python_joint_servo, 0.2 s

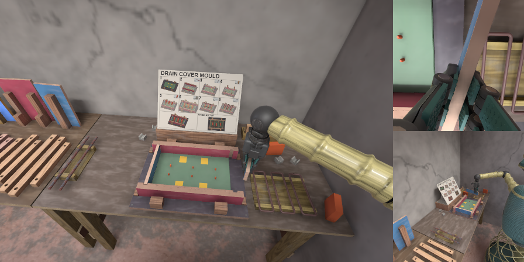R joints 139 75 48 122 -77 -89 62, 575 -419 909, 0 0 -100, -33 -94 0, 13. Torso joints 488. Base. Camera 117 -199 1492, 75 -1 -67, 1 -100 3
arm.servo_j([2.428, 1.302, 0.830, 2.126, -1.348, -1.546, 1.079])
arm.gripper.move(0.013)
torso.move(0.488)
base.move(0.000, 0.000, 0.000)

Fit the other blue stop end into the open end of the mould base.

arm.servo_j([2.422, 1.291, 0.842, 2.197, -1.341, -1.529, 0.955])
arm.gripper.move(0.008)
